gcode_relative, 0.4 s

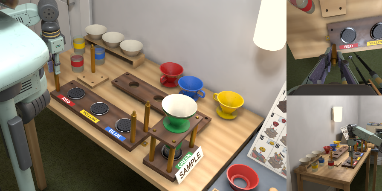R 469 181 135, 0 0 -100, -15 -99 0, 16. Base. Camera -180 -765 906, 62 48 -62, 65 -76 6

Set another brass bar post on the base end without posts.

G91 G1 X0.3 Y-0.8 Z-0.1 A0.2 B0.3 C-2.6 S31.3
